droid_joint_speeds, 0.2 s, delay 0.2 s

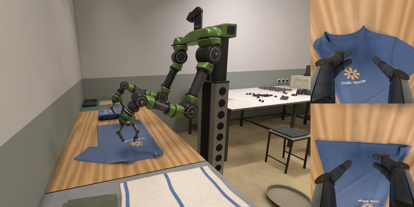R joints 8 20 96 12 -77 164, 633 -279 898, -1 0 -100, -99 -17 1, 48, tips 0 -33 145, 12 32 147, -12 32 147. L joints 12 20 95 14 -78 160, 630 312 897, -1 0 -100, 99 -17 -1, 47, tips 0 33 146, 12 -32 147, -12 -32 146. Torso joints 608. Base. Camera 747 1244 1308, -28 -93 -22, -96 29 -2

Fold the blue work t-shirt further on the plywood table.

[-0.02, 0.17, -0.51, 0.03, 0.34, -0.07, 0.61, 0.000, 0.000, 0.000, 0.000, 0.000, 0.000, 0.000, 0.000, 0.000, -0.03, 0.17, -0.51, 0.03, 0.31, -0.08, 0.62, 0.000, 0.000, 0.000, 0.000, 0.000, 0.000, 0.000, 0.000, 0.000, 0.000, 0.000, 0.000, 0.00]
